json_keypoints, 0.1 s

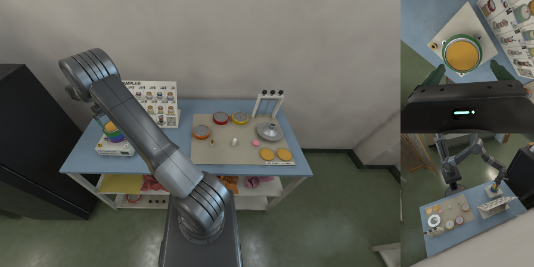R 525 488 952, 0 0 -100, 81 -58 0, 110. Base. Head 1 49. Camera -91 5 1571, 65 1 -76, 2 -100 0
{"arm": {"points": [525.1, 487.5, 1072.4, 471.9, 525.5, 952.6, 577.8, 450.1, 952.2]}, "base": [0.0, 0.0, 0.000], "head": [0.018, 0.859]}

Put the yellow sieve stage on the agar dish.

{"arm": {"points": [539.1, 439.5, 1076.4, 485.8, 477.4, 956.6, 591.7, 402.0, 956.2]}, "head": [0.016, 0.859]}
